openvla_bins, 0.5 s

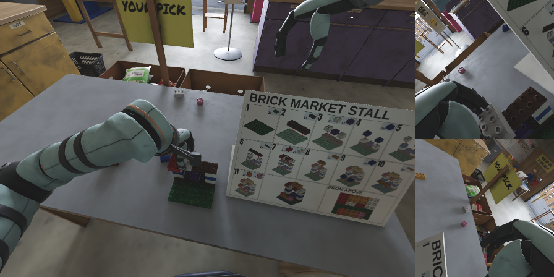R 166 -157 328, -1 64 77, -49 -67 56, 52, tips 13 7 104, 18 71 105, 3 71 105. L -55 49 433, 7 72 70, -18 69 -70, 42, tips 13 -11 105, 18 -65 106, 3 -66 105. Base. Camera 1269, 2 -64 -77

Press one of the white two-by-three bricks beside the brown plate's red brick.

128 128 128 128 128 128 164 128 128 128 128 128 128 128 128 128 127 126 128 118 133 120 85 128 128 128 128 128 128 128 128 128 128 128 128
